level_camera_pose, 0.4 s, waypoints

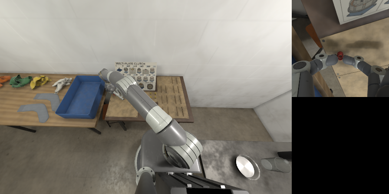R -339 853 597, 0 100 0, 93 0 -37, 9, tips 0 -18 159, 30 124 157, 0 15 161, -30 124 157. Camera 874, 0 84 55, 100 0 0
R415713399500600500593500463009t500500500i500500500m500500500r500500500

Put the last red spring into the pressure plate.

R418705398500600500593500464000t500503498i500487510m500494497r500487510
